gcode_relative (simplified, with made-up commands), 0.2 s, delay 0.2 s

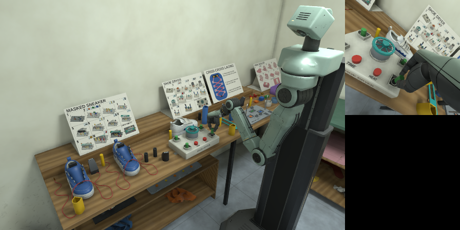R 35 -487 117, 0 -2 -100, -1 -100 2, 6, tips 20 37 149, 21 71 150, 8 54 76, -14 51 67. Base. Camera 1085 420 952, -54 -70 -47, -79 62 -1

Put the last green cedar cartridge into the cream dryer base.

G91 G1 X0.0 Y-0.5 Z-3.6 A0.3 B0.0 C0.0 S0.0
